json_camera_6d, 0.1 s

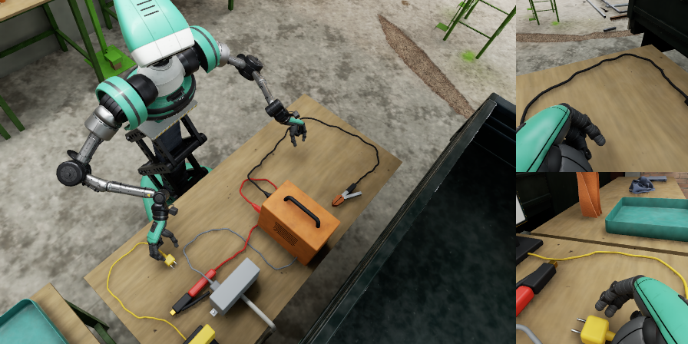R -349 310 1390, 39 77 50, -65 62 -44, 55, tips 15 12 125, 24 81 125, 6 82 125, -10 41 66, -22 39 60. L 189 -141 1630, 18 87 45, -71 43 -55, 27, tips 15 -18 124, 15 -76 125, 6 -43 74, -10 -40 66, -22 -39 59. Base. Camera 2281, 10 -52 -85
{"right": {"position": [-0.349, 0.310, 1.390], "rotation": [0.649, 0.157, -0.745, -0.652, 0.620, -0.437], "gripper": 0.055, "thumb": [0.015, 0.012, 0.125], "index": [0.024, 0.081, 0.125], "middle": [0.006, 0.082, 0.125], "ring": [-0.010, 0.041, 0.066], "little": [-0.022, 0.039, 0.060]}, "left": {"position": [0.189, -0.141, 1.630], "rotation": [0.679, 0.220, -0.700, -0.711, 0.434, -0.554], "gripper": 0.027, "thumb": [0.015, -0.018, 0.124], "index": [0.015, -0.076, 0.125], "middle": [0.006, -0.043, 0.074], "ring": [-0.010, -0.040, 0.066], "little": [-0.022, -0.039, 0.059]}, "base": [0.000, 0.000, 0.000]}

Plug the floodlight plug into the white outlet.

{"right": {"position": [-0.357, 0.335, 1.397], "rotation": [0.640, 0.166, -0.751, -0.665, 0.609, -0.432], "gripper": 0.055, "thumb": [0.014, 0.011, 0.124], "index": [0.024, 0.082, 0.125], "middle": [0.006, 0.082, 0.125], "ring": [-0.010, 0.041, 0.066], "little": [-0.021, 0.039, 0.060]}, "left": {"position": [0.189, -0.141, 1.630], "rotation": [0.679, 0.220, -0.700, -0.711, 0.434, -0.554], "gripper": 0.027, "thumb": [0.015, -0.017, 0.125], "index": [0.015, -0.076, 0.126], "middle": [0.006, -0.044, 0.073], "ring": [-0.010, -0.040, 0.065], "little": [-0.021, -0.039, 0.059]}, "base": [0.000, 0.000, 0.000]}
